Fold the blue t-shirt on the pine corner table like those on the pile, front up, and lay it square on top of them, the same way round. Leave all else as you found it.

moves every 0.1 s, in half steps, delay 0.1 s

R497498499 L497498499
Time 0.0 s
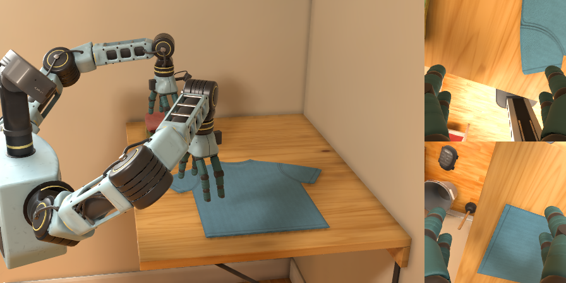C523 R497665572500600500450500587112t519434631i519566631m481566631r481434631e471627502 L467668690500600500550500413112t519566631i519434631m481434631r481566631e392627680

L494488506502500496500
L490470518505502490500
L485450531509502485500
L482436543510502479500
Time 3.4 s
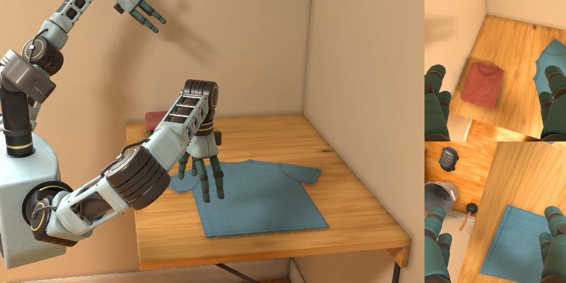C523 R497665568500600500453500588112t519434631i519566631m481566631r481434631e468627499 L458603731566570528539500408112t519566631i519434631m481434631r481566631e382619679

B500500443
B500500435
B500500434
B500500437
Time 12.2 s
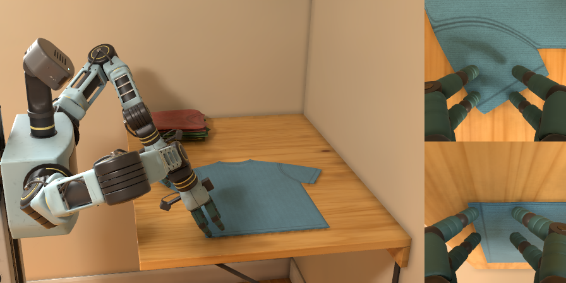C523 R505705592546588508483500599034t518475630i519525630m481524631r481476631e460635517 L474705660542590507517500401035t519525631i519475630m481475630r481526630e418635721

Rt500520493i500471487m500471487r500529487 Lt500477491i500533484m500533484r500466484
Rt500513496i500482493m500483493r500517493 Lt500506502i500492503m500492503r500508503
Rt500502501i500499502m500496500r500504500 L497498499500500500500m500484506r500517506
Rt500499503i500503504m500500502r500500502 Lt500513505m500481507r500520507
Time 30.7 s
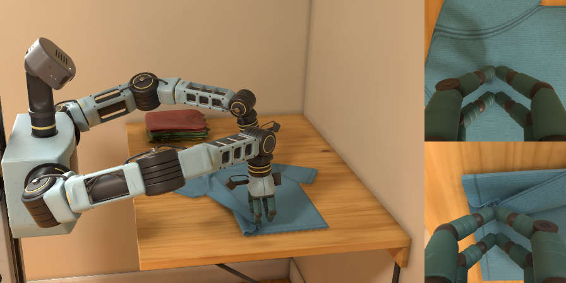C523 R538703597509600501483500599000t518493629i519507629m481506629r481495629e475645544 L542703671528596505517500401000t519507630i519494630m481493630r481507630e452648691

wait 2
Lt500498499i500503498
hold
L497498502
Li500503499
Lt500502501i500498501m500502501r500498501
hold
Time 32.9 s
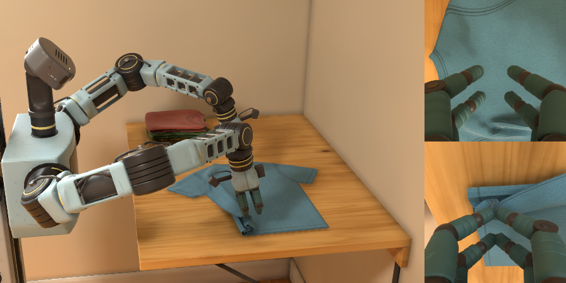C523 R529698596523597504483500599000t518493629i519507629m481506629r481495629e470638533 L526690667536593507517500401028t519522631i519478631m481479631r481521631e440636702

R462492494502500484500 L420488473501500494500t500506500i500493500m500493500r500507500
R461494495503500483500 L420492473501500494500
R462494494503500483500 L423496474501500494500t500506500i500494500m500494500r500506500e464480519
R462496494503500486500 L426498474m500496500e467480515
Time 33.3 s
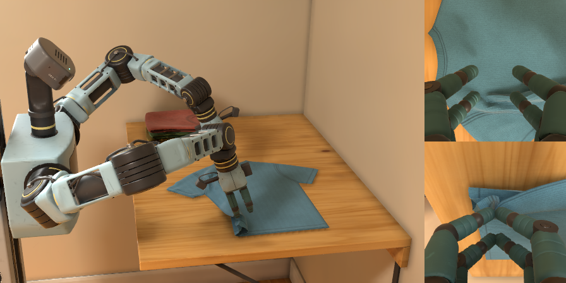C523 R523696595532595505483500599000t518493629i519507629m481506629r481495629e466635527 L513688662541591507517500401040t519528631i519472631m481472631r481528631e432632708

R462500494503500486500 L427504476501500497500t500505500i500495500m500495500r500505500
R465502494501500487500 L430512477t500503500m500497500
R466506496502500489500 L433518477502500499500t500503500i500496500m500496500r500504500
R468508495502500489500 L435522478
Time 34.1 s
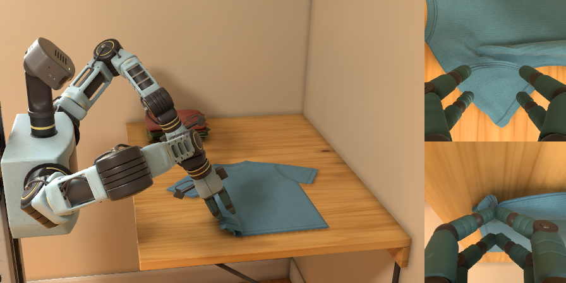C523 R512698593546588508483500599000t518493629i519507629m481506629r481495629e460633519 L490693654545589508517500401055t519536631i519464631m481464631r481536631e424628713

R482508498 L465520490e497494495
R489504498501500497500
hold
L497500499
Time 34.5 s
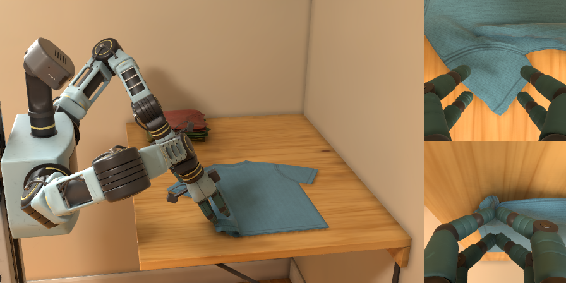C523 R509699592549587508483500599000t518493629i519507629m481506629r481495629e459633517 L483696652545589508517500401057t519537631i519464631m481463631r481537631e423627713

hold
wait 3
L499504498
L502510496
L505516497
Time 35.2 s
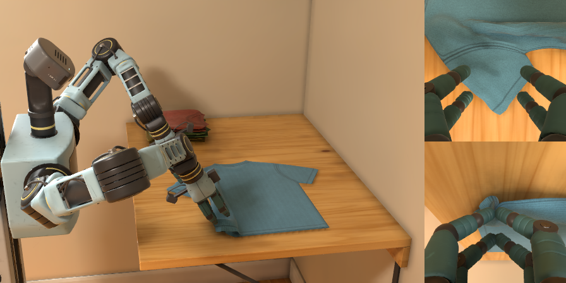C523 R509699592549587508483500599000t518493629i519507629m481506629r481495629e459633517 L483697652545589508517500401057t519537631i519464631m481463631r481537631e423627712

L507520496
L505522497
L502524496
L501524497
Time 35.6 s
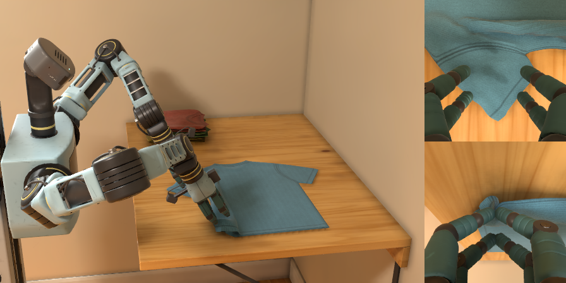C523 R509699592549587508483500599000t518493629i519507629m481506629r481495629e459633517 L485701651544589508517500401057t519537631i519464631m481463631r481537631e426628711

L499522498
L498520501
L498516501
L498510501
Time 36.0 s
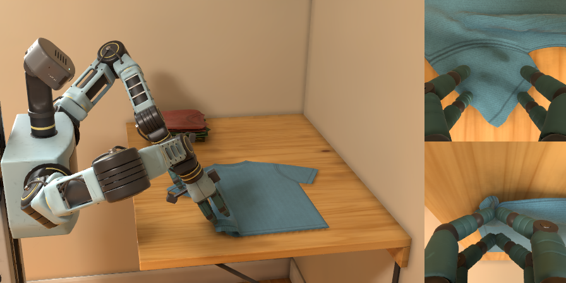C523 R509699592549587508483500599000t518493629i519507629m481506629r481495629e459633517 L485704651544589508517500401057t519537631i519464631m481463631r481537631e427629711

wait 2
Lt500499500i500501500m500501500r500499500
Lt500495500i500508500m500508500r500492500
Lt500496500i500503500m500504500r500496500
Lt500494499i500509499m500509499r500490499
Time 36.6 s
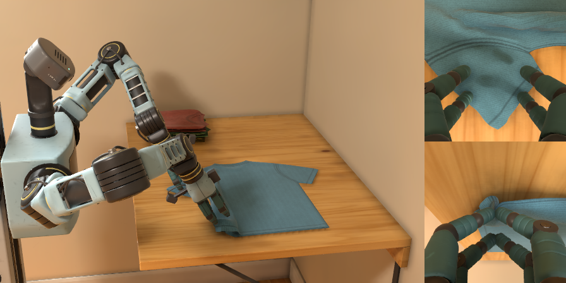C523 R509699592549587508483500599000t518493629i519507629m481506629r481495629e459633517 L485705651545589508517500401052t519534631i519467631m481466631r481535631e427630711

Lt500497500i500502500m500502500r500497500
Lt500494499i500510499m500510499r500490499
Lt500498501i500501501m500502501r500498501
Lt500495500i500509499m500509499r500491499
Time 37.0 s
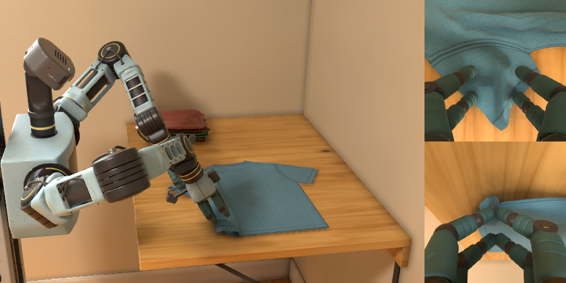C523 R509699592549587508483500599000t518493629i519507629m481506629r481495629e459633517 L485705651545589508517500401040t519529630i519473630m481472631r481529630e428630711

L499502498t500498501i500499501m500500501r500499501
Lt500495499i500509498m500509498r500492499
Lt500501500i500497501m500498501r500501501
Lt500501500r500502501
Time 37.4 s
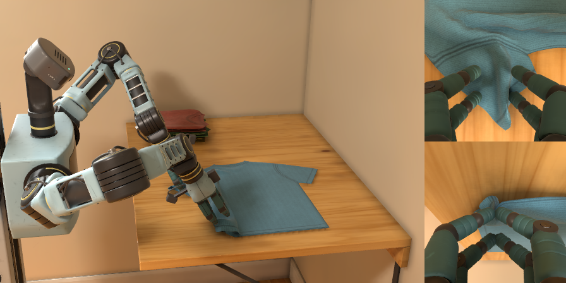C523 R509699592549587508483500599000t518493629i519507629m481506629r481495629e459633517 L485705651545589508517500401034t519526631i519476631m481475631r481525630e428630711

Lt500500501i500497501m500498501r500501501
hold
Lt500498500i500504499m500503500r500498500
Lt500492498i500514497m500513497r500488498
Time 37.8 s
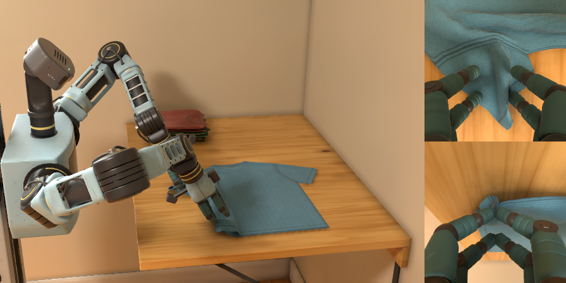C523 R509699592549587508483500599000t518493629i519507629m481506629r481495629e459633517 L485705651545589508517500401034t519525631i519475631m481476631r481524631e428630711

Lt500485495i500524492m500523492r500478493
Lt500482493i500528488m500528488r500472488
Lt500490497i500514495m500515495r500485495
Lt500508504i500485506m500486505r500512505
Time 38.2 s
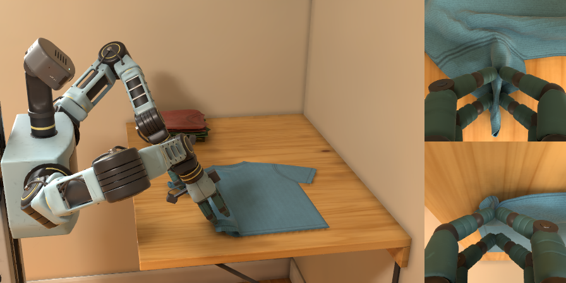C523 R509699593549587508483500599000t518493629i519507629m481506629r481495629e459633517 L485706651544589508517500401000t519510626i519498624m481492626r481510627e428630711

L498498501t500508505i500484508m500486506
Li500486506m500485506r500513505
Lt500499500i500501501m500501501r500500501
Lt500492497i500514495m500515495r500487496
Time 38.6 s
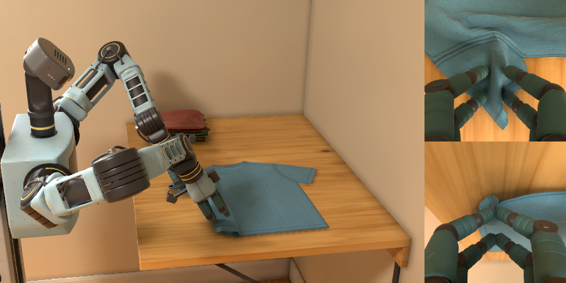C523 R509699592549587508483500599000t518493629i519507629m481506629r481495629e459633517 L485705651545589508517500401018t519518631i519484631m481482632r481518631e428630711

L500504500t500497499i500505498m500507498r500495498
Lt500493498i500510496m500512495r500489496
Lt500489496i500514493m500516492r500484492
Lt500501501i500499502m500500501r500501501
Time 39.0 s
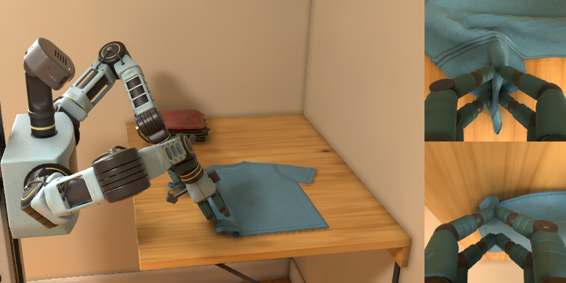C523 R509699592549587508483500599000t518493629i519507629m481506629r481495629e459633517 L485705651545589508517500401000t519509628i519495627m481491629r481509628e428630711

Lt500497500i500506499m500510497r500491497
Lt500491496i500514493m500520490r500481491
Lt500486493i500520488m500524486r500476487
Li500518489
Lm500525486
Lt500488494
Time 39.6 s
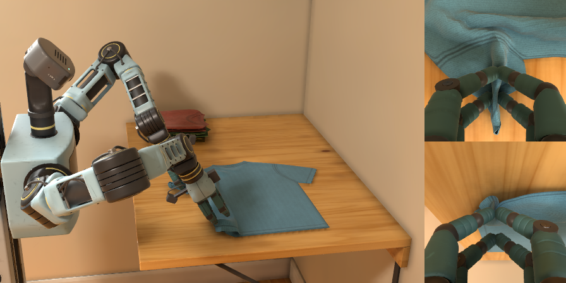C523 R509699592549587508483500599000t518493629i519507629m481506629r481495629e459633517 L485705651544589508517500401000t519508628i519498627m481492630r481509629e428630711

hold
Lr500476487
hold
hold
hold
Li500518489
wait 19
L499494503
L502484506
L504474509
L505466511
L507462514
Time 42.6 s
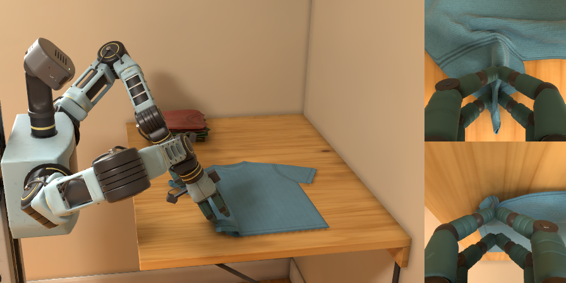C523 R509699592549587508483500599000t518493629i519507629m481506629r481495629e459633517 L486703652545589508517500401000t519508628i519498627m481492630r481509629e426629712

L509462518t500501503i500497504m500497501r500504502
L510464520
L510466520t500500502m500497501
L511470517t500496501i500502502e486494504
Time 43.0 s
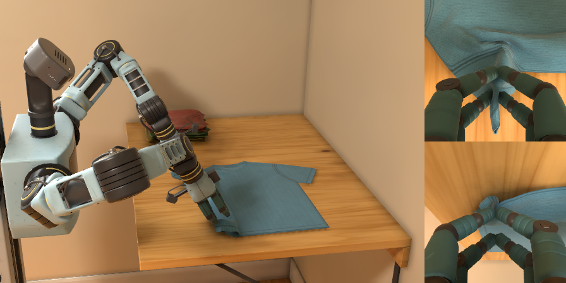C523 R509699593549587508483500599000t518493629i519507629m481506629r481495629e459633517 L487696655545589508517500401000t519510631i519495630m481490630r481511631e423629714

L508476516t500495500i500504501
L504486509t500494500i500505500
L502492506t500493499i500505499
Lt500494497i500508496m500504499r500495498
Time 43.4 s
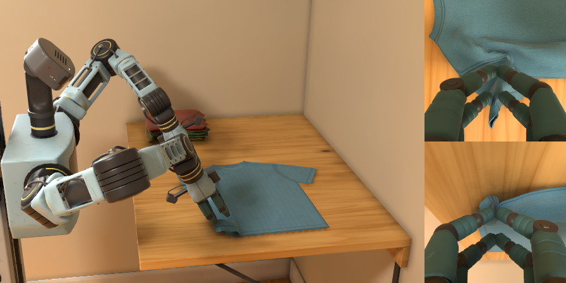C523 R509699592549587508483500599000t518493629i519507629m481506629r481495629e459633517 L489693657545589508517500401000t519508632i519495633m481489631r481512631e421629715

Lt500487493i500520490m500515494r500483493
Lt500481489i500529482m500525487r500474487
Li500526483r500478488
Lt500489494i500515490m500510495r500490495
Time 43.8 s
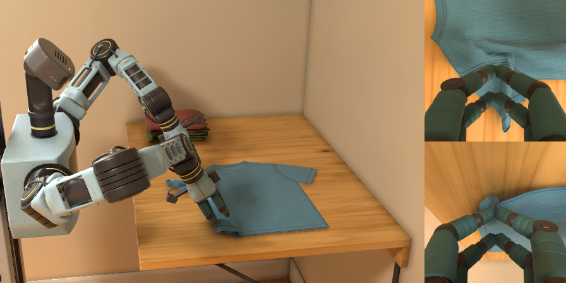C523 R509699593549587508483500599000t518493629i519507629m481506629r481495629e459633517 L489692658545589508517500401000t519506632i519496632m481494629r481505629e421629715

Lt500496498i500505496m500500499r500501500
Lt500497498i500504497m500498500r500502500
Lt500498498i500504497
hold
Lm500501500
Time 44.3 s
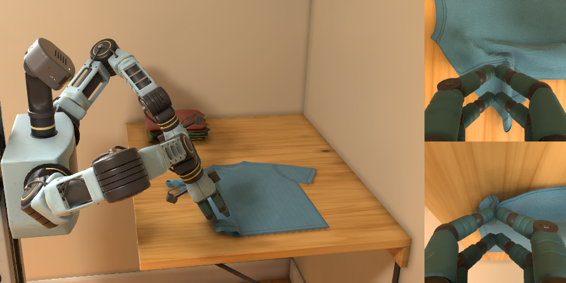C523 R509699593549587508483500599000t518493629i519507629m481506629r481495629e459633517 L489692658545589508517500401000t519506631i519494631m481492629r481508629e421629715

L499500503i500504498r500499500
R494500502 L505500511t500500499i500501499m500500501r500500501
R491500504 L510504522t500505500i500496500m500498501r500502501
R486502507 L516506532t500507500i500493500m500496501r500504501
R484502508 L518512538t500508501i500492500m500495501r500505501
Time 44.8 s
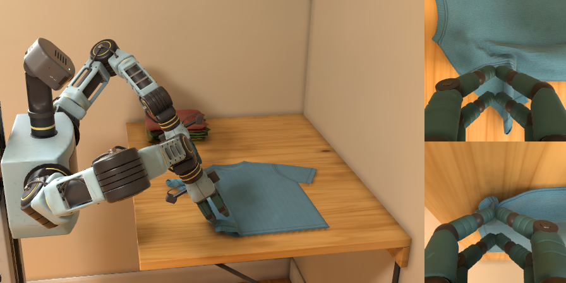C523 R509699593549587508483500599000t518493629i519507629m481506629r481495629e459633517 L490693659545589508517500401000t519508630i519493631m481492630r481508630e421630716

R482504509 L518516538t500505501
R482506509e508508505 L519520536m500497501r500503501
R480510513500498500500e527548494 L518524531
R482510509e540588484 L516530528r500502500
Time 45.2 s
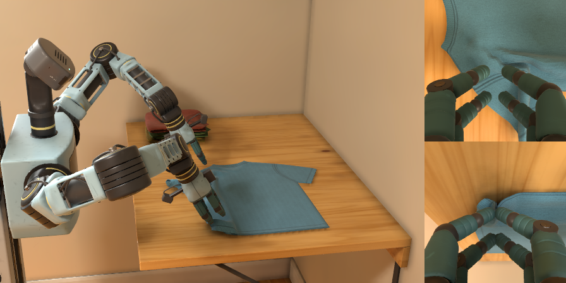C523 R506700594549587508483500599000t518493629i519507629m481506629r481495629e460633518 L493695666544589508517500401013t519515631i519486631m481488631r481512631e420633719

R487510506500500500500e541598485 L514534522m500499500r500501500
R491508501t500514493i500479488m500478487r500522487e529584490 L511538517
R491508504t500517491i500475484m500474483r500526483e522564497 L504536509t500499500
R491508504t500520488i500471480m500471479r500529479e516548499 L499530506i500501500e509518506
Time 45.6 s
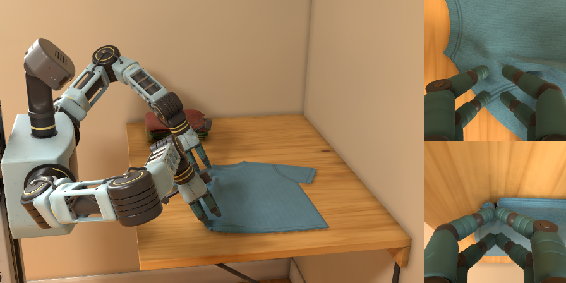C523 R504702596549587508483500598000t518493629i519507629m481505629r481495629e467650516 L497702670544589508517500401014t519515631i519485631m481486631r481514631e421636720

Rt500514492i500478487m500478486r500522486e510530501 L499520506e505520508
Rt500511495i500483491m500483490r500517490 L499508510e500522512
L498504516
L499502520
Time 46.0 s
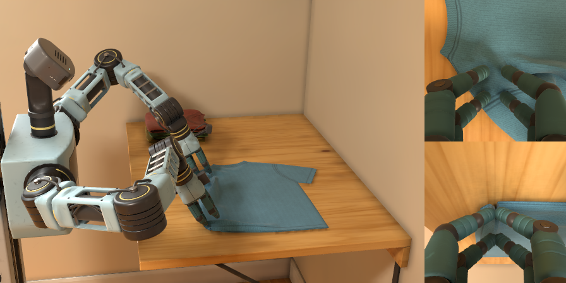C523 R503703596549587508483500599000t518493629i519507629m481505629r481495629e468653516 L497705672545589508517500401012t519514631i519486631m481487631r481514631e421640722

L498502523
L498502525
L498502525m500498501
L498502525
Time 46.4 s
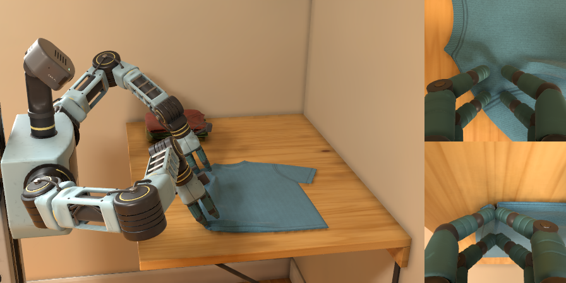C523 R503703596549587508483500599000t518493629i519507629m481506629r481495629e468653516 L497705675545589507517500401012t519514631i519486631m481487631r481514631e418641724

L498502525
L498502525
L498502525m500497501e488522515
L498502523e492522513
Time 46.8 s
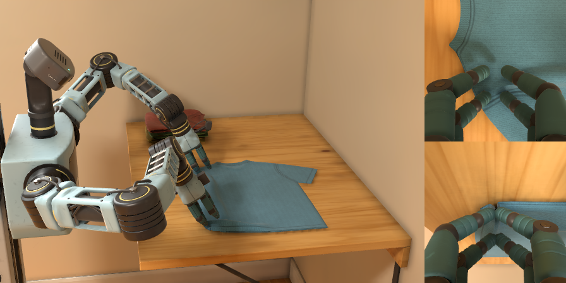C523 R503703596549587508483500599000t518493629i519507629m481506629r481495629e468653516 L496705679545589507517500401012t519514631i519486631m481487631r481514631e416643726

L499502520r500500501e492520513
L498500518t500501500i500499500m500495501r500501501
L499490513500496500500
L495478508500494500500t500503500i500497500m500493500r500503500
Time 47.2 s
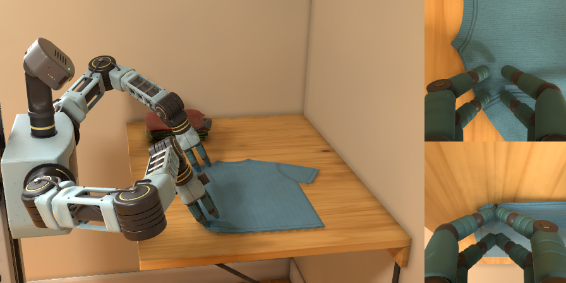C523 R503703596549587508483500599000t518493629i519507629m481506629r481495629e468653516 L496705683545589507517500401013t519514631i519486631m481486631r481514631e414646728

L494468502500490500500r500503500
L488466493502486499500t500504500i500496501r500505500
L483466485502482499500i500497500m500499500
L475468476500480500500t500505500i500495500m500497500r500505500
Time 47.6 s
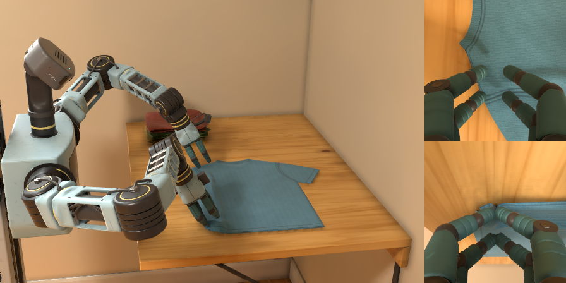C523 R503703597549587508483500599000t518493629i519507629m481506629r481495629e468653516 L496701683544589510522500402018t519517631i519483631m481480631r481517632e414645728

L466472467500478500500m500498500
L462476460500474500500t500506500i500494500m500495500r500505499
L460482457500472500500
L460490454501472502500t500505500i500494500m500494500r500506500e522464471
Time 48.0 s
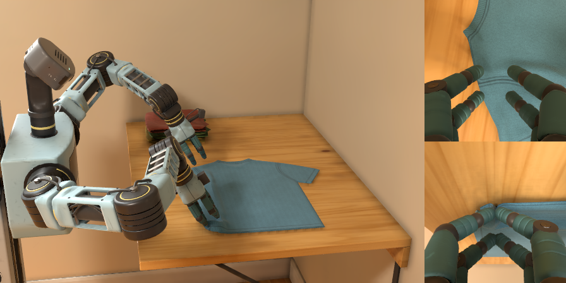C523 R503703597549587508483500599000t518493629i519507629m481506629r481495629e468653516 L490696678543589517537500407030t519523631i519477631m481477631r481523631e416640725

L462494456501474502500m500496500e524466470
L464498459501476502500t500505500i500494500m500495500r500506500e522468469
L465500461500478500500i500496500r500504500
L466502463500478500500t500505500i500495500m500495500r500505500
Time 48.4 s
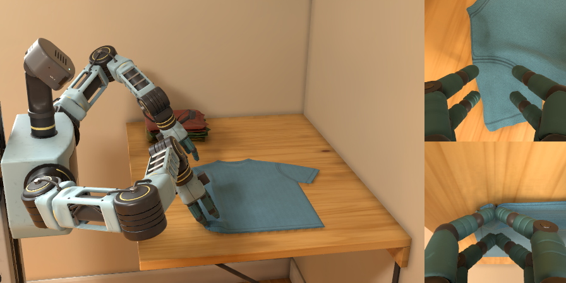C523 R503703596549587508483500599000t518493629i519507629m481506629r481495629e468653516 L484695671540589523550500413039t519528631i519473631m481472631r481528631e419635721

L469502463500478500500t500503500r500503500
L470502465498480501500t500503500i500496500m500496500r500504500
L473504470498484501500
L477504477498486501500r500502500
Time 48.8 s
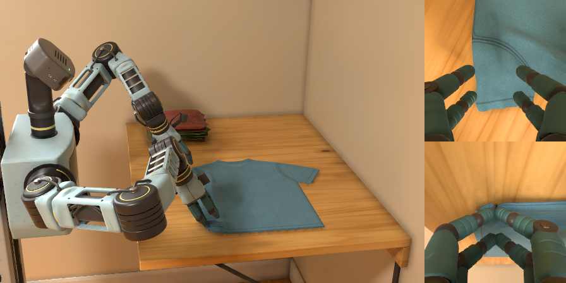C523 R503703596549587508483500599000t518493629i519507629m481506629r481495629e468653516 L478695664536589528562500421049t519532631i519468631m481468631r481532631e423630715

L486502485
L493500493500496500500
hold
hold
